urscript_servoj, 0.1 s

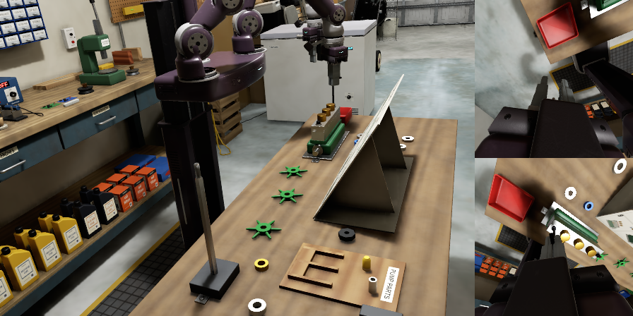R joints -44 46 2 88 0 44 -1, 398 138 1002, -1 0 -100, 70 -71 -1, 5. L joints 35 9 14 133 0 24 -69, 276 341 1040, 0 0 -100, -56 -83 0, 26. Torso joints 785. Base. Camera 777 -1276 1385, -45 80 -40, 89 45 -11
servoj([-0.7659, 0.8104, 0.0366, 1.5292, 0.0078, 0.7697, -0.0197]) # right
rq_move(241) # right
servoj([0.6119, 0.1628, 0.2440, 2.3151, 0.0014, 0.4190, -1.2036]) # left
rq_move(186) # left
set_torso([0.785])
set_base([0.000, 0.000, 0.0000])

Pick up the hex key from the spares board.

servoj([-0.7677, 0.8102, 0.0379, 1.5272, 0.0052, 0.7716, -0.0866]) # right
rq_move(255) # right
